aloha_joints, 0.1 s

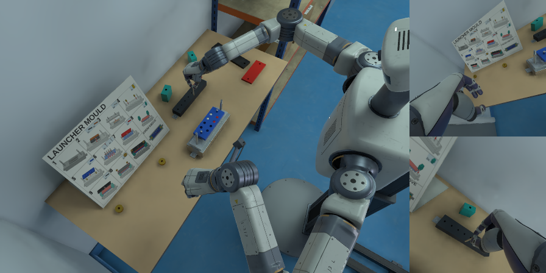R joints 86 32 -92 85 52 -71 71, 678 -144 120, -1 1 -100, 98 -17 -1, 0, tips 15 36 125, 16 57 126, 6 44 66, -10 41 59, -21 41 54. L joints 72 81 -55 133 69 -84 55, 450 319 243, -1 0 -100, -100 -9 1, 23, tips 14 -28 125, 24 -65 125, 6 -66 126, -10 -40 66, -22 -39 60. Torso joints 666. Base. Camera 324 591 1045, 19 -48 -86, -93 -37 0
[1.263, 1.407, -0.965, 2.316, 1.211, -1.464, 0.962, 0.24, 0.014, -0.028, 0.125, 0.024, -0.065, 0.125, 0.006, -0.066, 0.126, -0.010, -0.040, 0.066, -0.022, -0.039, 0.060, 1.497, 0.555, -1.610, 1.490, 0.912, -1.233, 1.247, 0.00, 0.015, 0.036, 0.125, 0.016, 0.057, 0.126, 0.006, 0.044, 0.066, -0.010, 0.041, 0.059, -0.021, 0.041, 0.054, 0.666, 0.000, 0.000, 0.000]

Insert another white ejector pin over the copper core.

[1.258, 1.410, -0.968, 2.318, 1.206, -1.458, 0.964, 0.24, 0.015, -0.027, 0.124, 0.024, -0.065, 0.125, 0.006, -0.066, 0.125, -0.010, -0.040, 0.066, -0.021, -0.039, 0.059, 1.524, 0.509, -1.603, 1.600, 0.906, -1.346, 1.358, 0.00, 0.016, 0.045, 0.123, 0.017, 0.048, 0.124, 0.006, 0.044, 0.066, -0.011, 0.042, 0.059, -0.021, 0.041, 0.054, 0.668, 0.000, 0.000, 0.000]
